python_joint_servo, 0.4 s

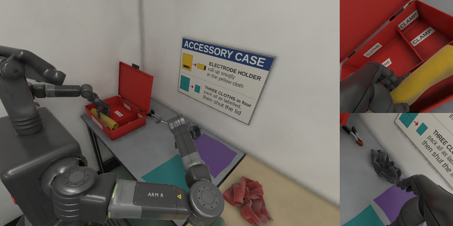R joints 80 50 -73 109 58 -66 40, 536 -166 971, 9 3 -100, 93 34 9, 96, tips 15 -12 123, 21 104 125, 4 107 125, -12 107 122, -27 101 104. L joints 65 85 -73 109 73 -56 26, 421 426 873, -18 0 -98, -98 5 18, 33, tips 18 -13 125, 23 -62 127, 4 -61 128, -13 -59 122, -27 -58 108. Torso joints 274. Base. Camera -5 -537 1559, 64 54 -55, 67 -74 5
right.servo_j([1.397, 0.875, -1.268, 1.901, 1.009, -1.149, 0.703])
right.gripper.move(0.096)
right.move_thumb(0.015, -0.012, 0.123)
right.move_index(0.021, 0.104, 0.125)
right.move_middle(0.004, 0.107, 0.125)
right.move_ring(-0.012, 0.107, 0.122)
right.move_little(-0.027, 0.101, 0.104)
left.servo_j([1.140, 1.480, -1.272, 1.899, 1.272, -0.977, 0.449])
left.gripper.move(0.033)
left.move_thumb(0.018, -0.013, 0.125)
left.move_index(0.023, -0.062, 0.127)
left.move_middle(0.004, -0.061, 0.128)
left.move_ring(-0.013, -0.059, 0.122)
left.move_little(-0.027, -0.058, 0.108)
torso.move(0.274)
base.move(0.000, 0.000, 0.000)

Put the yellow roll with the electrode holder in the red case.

right.move_index(0.021, 0.106, 0.124)
right.move_little(-0.028, 0.105, 0.102)
left.servo_j([1.121, 1.473, -1.282, 1.892, 1.254, -0.953, 0.458])
left.gripper.move(0.018)
left.move_thumb(0.018, -0.052, 0.115)
left.move_index(0.020, -0.041, 0.119)
left.move_middle(0.005, -0.045, 0.121)
left.move_ring(-0.012, -0.055, 0.120)
